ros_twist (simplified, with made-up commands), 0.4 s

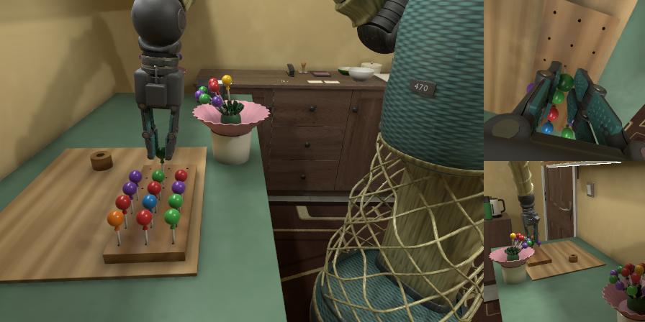R 771 -158 122, 9 1 -100, -89 46 -8, 20. Camera 917 392 380, -46 -76 -46, -86 51 2

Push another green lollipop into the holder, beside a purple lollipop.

twist: {linear: {x: -0.106, y: 0.001, z: 0.150}, angular: {x: -0.43, y: 0.22, z: 0.04}}
gripper: {position: 0.012}
